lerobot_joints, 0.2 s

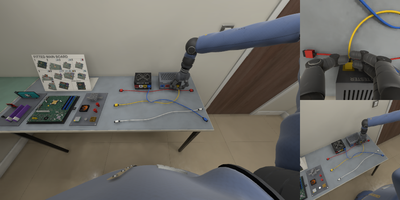R joints 108 40 -124 104 -63 10 61, 757 -254 838, 0 6 -100, -2 100 6, 3, tips 0 -14 158, 15 7 158, -15 16 162. Torso joints 638. Base. Camera 130 -7 1448, 64 0 -77, -1 -100 0
{"j1.pos": 108.4, "j2.pos": 40.3, "j3.pos": -123.7, "j4.pos": 104.3, "j5.pos": -63.1, "j6.pos": 9.8, "j7.pos": 61.0, "grip.pos": 2, "thumb_x.pos": 0.0, "thumb_y.pos": -14.1, "thumb_z.pos": 158.1, "index_x.pos": 15.2, "index_y.pos": 7.2, "index_z.pos": 158.0, "middle_x.pos": -15.2, "middle_y.pos": 16.1, "middle_z.pos": 161.7, "t1.pos": 637.6, "forward.pos": 0.0, "left.pos": 0.0, "turn_left.pos": 0.0}

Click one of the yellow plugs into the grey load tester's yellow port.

{"j1.pos": 108.3, "j2.pos": 40.1, "j3.pos": -123.6, "j4.pos": 103.7, "j5.pos": -63.1, "j6.pos": 10.1, "j7.pos": 60.6, "grip.pos": 0, "thumb_x.pos": 0.0, "thumb_y.pos": -5.4, "thumb_z.pos": 153.4, "index_x.pos": 15.2, "index_y.pos": 3.7, "index_z.pos": 156.2, "middle_x.pos": -15.2, "middle_y.pos": 4.1, "middle_z.pos": 155.8, "t1.pos": 637.4, "forward.pos": 0.0, "left.pos": -0.1, "turn_left.pos": 0.0}
